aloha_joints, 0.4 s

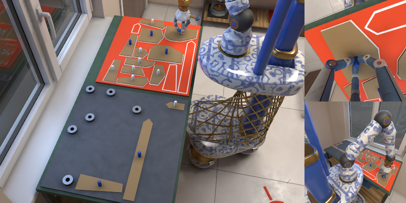R joints 37 34 0 126 1 20 -82, 350 -222 41, 1 0 -100, 73 68 0, 12, tips 0 -11 146, 14 7 146, -13 8 147. Torso joints 520. Base. Camera 227 1268 1233, 12 -61 -78, -98 -20 0
[0.649, 0.594, -0.008, 2.197, 0.025, 0.347, -1.427, 0.09, 0.000, -0.011, 0.146, 0.014, 0.007, 0.146, -0.013, 0.008, 0.147, 0.520, 0.000, 0.000, 0.000]

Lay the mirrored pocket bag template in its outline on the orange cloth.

[0.645, 0.550, -0.010, 2.203, 0.022, 0.385, -1.423, 0.20, 0.000, -0.022, 0.146, 0.021, 0.013, 0.147, -0.021, 0.012, 0.147, 0.520, 0.000, 0.000, 0.000]
